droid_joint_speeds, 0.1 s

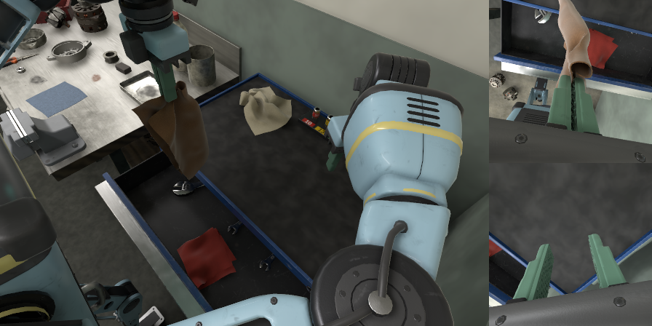R joints 120 35 -101 69 106 -89 -24, 583 -262 323, 5 9 -99, 84 -55 -1, 40. L joints 132 12 -82 90 119 -103 82, 370 2 458, 0 1 -100, -2 -100 -1, 2. Torso joints 496. Base. Camera 188 -381 761, 44 45 -78, 73 -69 1

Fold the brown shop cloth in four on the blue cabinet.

[0.01, 0.00, 0.00, 0.00, 0.00, -0.01, 0.00, 0.64, 0.11, 0.17, -0.17, -0.20, 0.03, -0.06, -0.39, 1.00, -0.003, 0.000, 0.000, 0.00]
